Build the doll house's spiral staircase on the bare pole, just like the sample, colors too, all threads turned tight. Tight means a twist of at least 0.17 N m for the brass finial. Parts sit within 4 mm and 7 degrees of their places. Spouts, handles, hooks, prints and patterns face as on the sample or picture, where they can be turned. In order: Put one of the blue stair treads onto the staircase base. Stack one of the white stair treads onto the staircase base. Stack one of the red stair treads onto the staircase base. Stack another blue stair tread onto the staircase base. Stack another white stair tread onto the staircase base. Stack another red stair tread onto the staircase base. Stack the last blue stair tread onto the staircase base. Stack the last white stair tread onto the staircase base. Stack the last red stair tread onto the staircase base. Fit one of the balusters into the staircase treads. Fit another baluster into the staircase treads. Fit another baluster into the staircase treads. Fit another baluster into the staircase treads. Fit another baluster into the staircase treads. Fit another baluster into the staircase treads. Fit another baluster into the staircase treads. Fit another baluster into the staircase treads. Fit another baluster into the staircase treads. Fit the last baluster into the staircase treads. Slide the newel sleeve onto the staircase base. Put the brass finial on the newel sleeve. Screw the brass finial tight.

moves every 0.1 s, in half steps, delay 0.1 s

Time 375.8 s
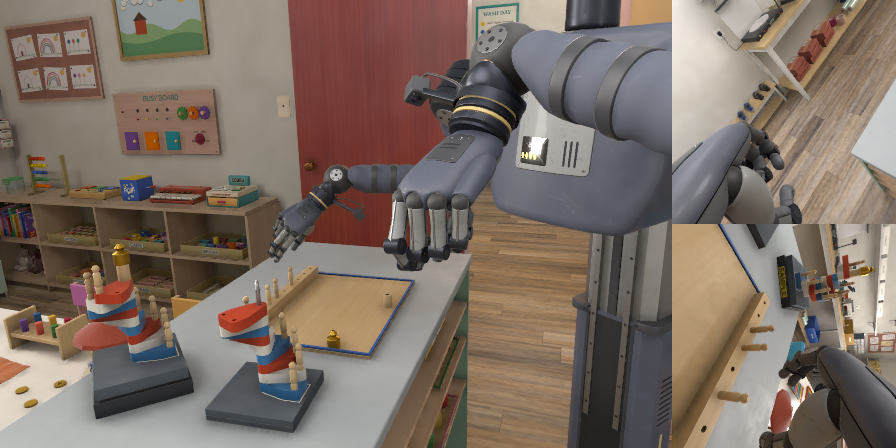C515 R465603570454583530445500416059t515512625i524587626m506585626r490540566l478539559e575559562 L521547374500600500575500566009t518470606i518436607m507456574r490460566l478461559e584517325

R498496501482508473500t500509500i500488500m500488500
R498496501483508475500t500509500i500488500m500487500
R499498503481508475500t500508500i500487500m500494500
R499500503480508474500t500503500i500494500m500494500
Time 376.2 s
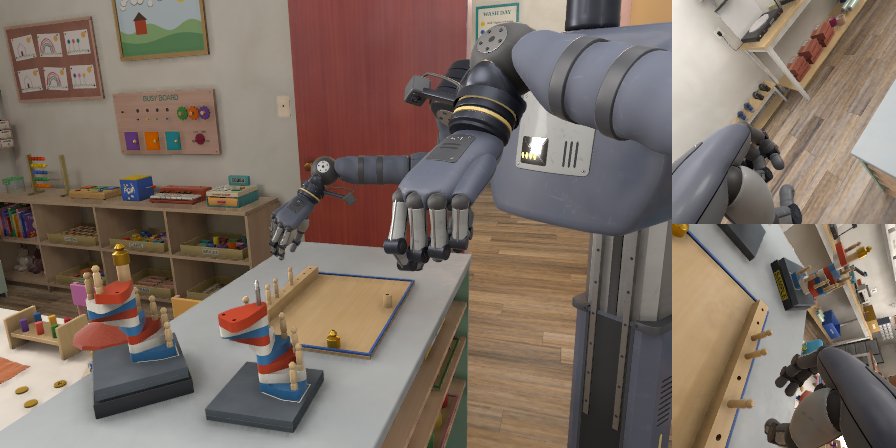C515 R466603569473594520441500420032t515525624i524573626m506570626r490540566l478539559e567554567 L521547374500600500575500566009t518470606i518436607m507456574r490460566l478461559e584517325

R499502503480508474500t500499500i500499500m500498500
R499512503482508477500t500504499i500498499m500495499
R499524503482508479500t500502500i500498500m500499500
R499526503487506484500t500504499i500497499m500498499
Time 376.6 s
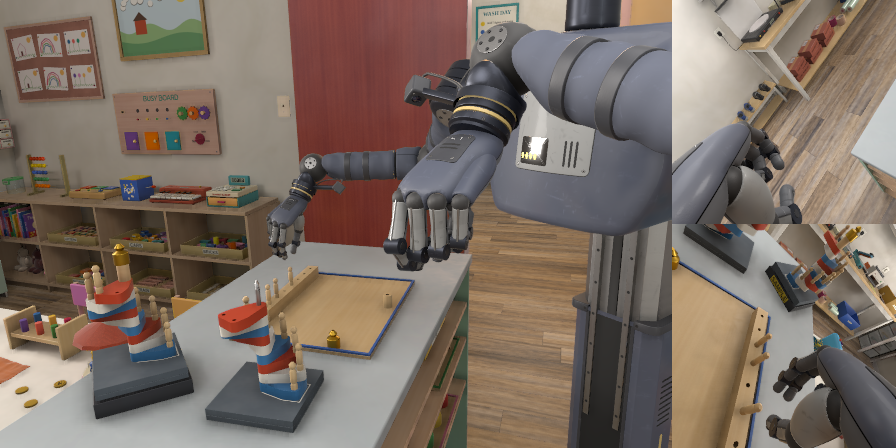C515 R466604570492599507436500423023t515528624i524567625m506565625r490540566l478539559e559551569 L521547374500600500575500566009t518470606i518436607m507456574r490460566l478461559e584517325

R501522502492504491500t501508498i499495499m500496499r500500498l501500498e481498501
R500514500t500499500i500499500m500501500r499500500l501500500e492496501
Ri500501501r500500501
Rl500500501
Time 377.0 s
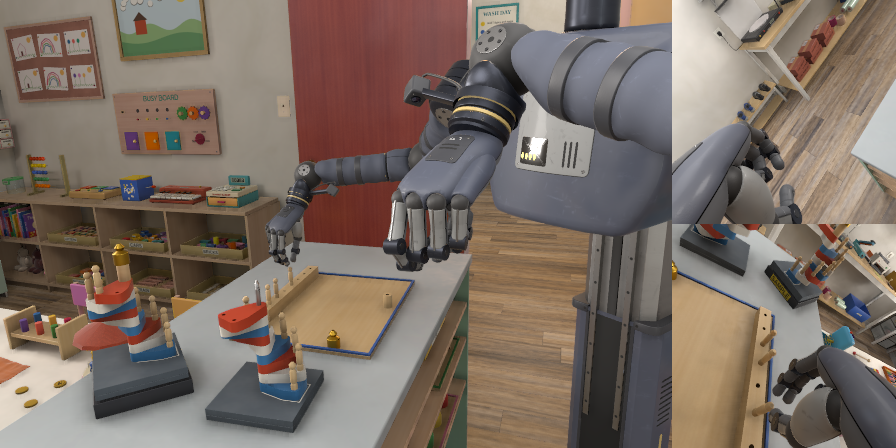C515 R466609570500600500433500425012t516534623i523562625m506561625r490540565l479539558e555550569 L521547374500600500575500566009t518470606i518436607m507456574r490460566l478461559e584517325

hold
hold
Re499524487
Re495546474
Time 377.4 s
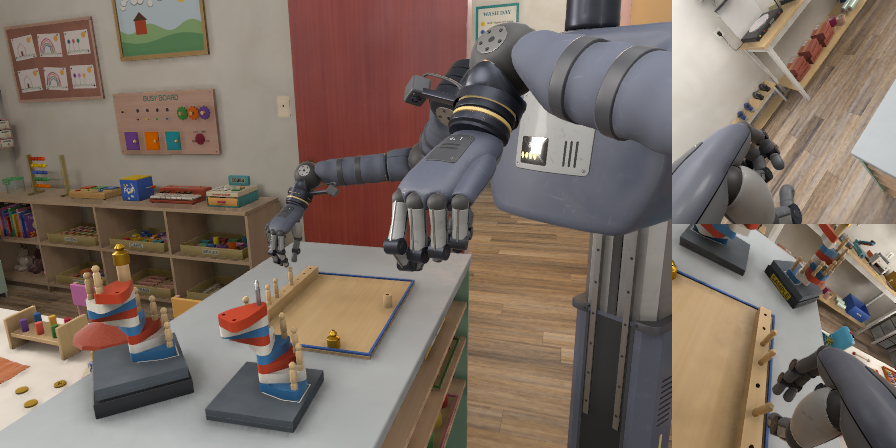C515 R466609570500600500433500425020t515530624i523564626m506564625r490540566l479539559e554552568 L521547374500600500575500566009t518470606i518436607m507456574r490460566l478461559e584517325

Re492554466
Re486552462
Re483550459
Re478546459
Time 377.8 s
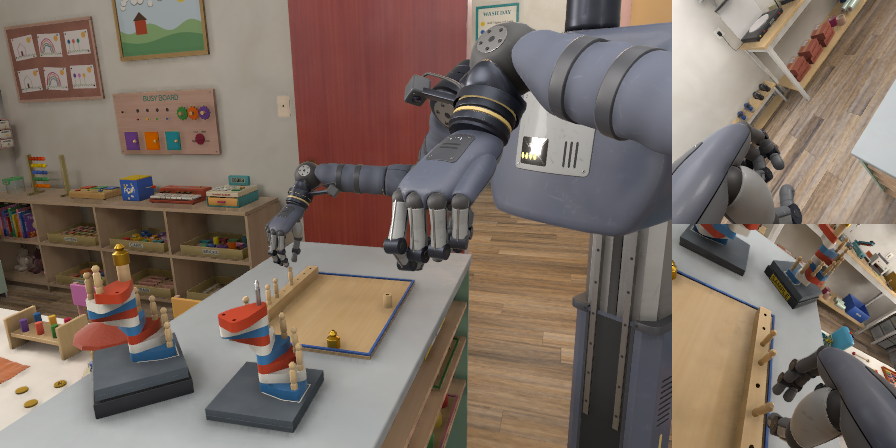C515 R466609570500600500433500425020t515530624i523564626m506564625r490540566l479539559e552563560 L521547374500600500575500566009t518470606i518436607m507456574r490460566l478461559e584517325

Re477542460
hold
Re492510491
hold
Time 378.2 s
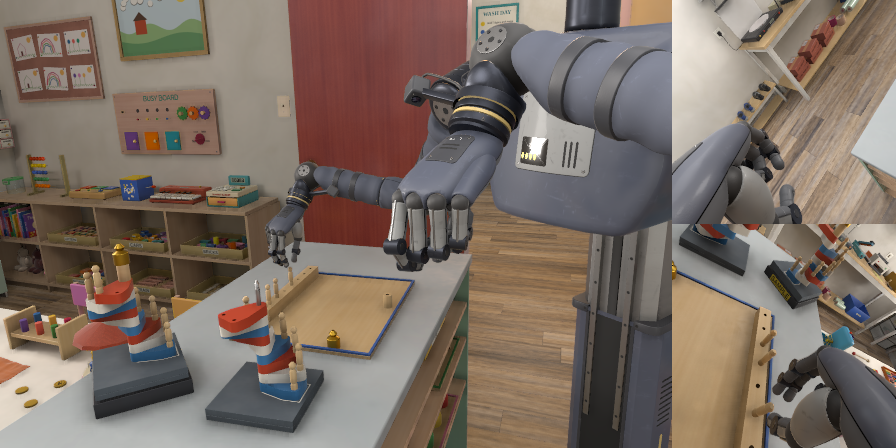C515 R466609570500600500433500425020t515530624i523564626m506564625r490540566l479539559e549569555 L521547374500600500575500566009t518470606i518436607m507456574r490460566l478461559e584517325

hold
hold
R501512497
R501526497
